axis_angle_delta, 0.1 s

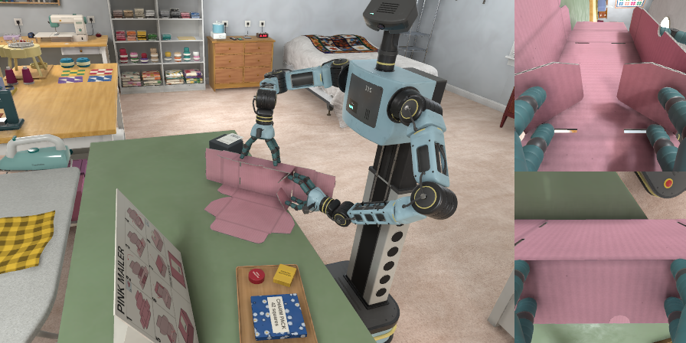R 461 -73 1030, 9 11 -99, -77 64 0, 112, tips 19 -66 131, 19 66 131, -19 66 130, -19 -67 131. L 364 30 938, 50 -87 -1, -2 -2 100, 93, tips 19 56 133, 19 -53 133, -19 -50 133, -19 51 133. Base. Camera 874 1073 1655, -29 -82 -49, -95 31 4

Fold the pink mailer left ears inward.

right position: 0.1 0.0 -1.0; rotation: 0.19 -0.81 -0.56 0.4; gripper: 10.2; thumb: 0.1 0.6 0.2; index: 0.0 -0.8 0.3; middle: 0.0 0.1 0.1; ring: 0.0 0.0 0.0
left position: 2.5 -2.0 0.0; rotation: 0.90 0.14 -0.41 0.3; gripper: 8.2; thumb: 0.0 -0.5 0.0; index: 0.0 0.8 0.1; middle: 0.0 0.7 0.0; ring: 0.0 -0.7 0.0
base: 0.0 0.0 0.0
